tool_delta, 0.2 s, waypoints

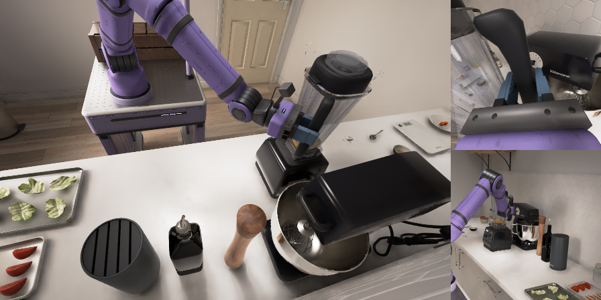R 248 332 362, 87 0 -49, -49 7 -87, 32. Camera 1580, 7 75 65, 100 -9 0

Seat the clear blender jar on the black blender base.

R502499500500500503510
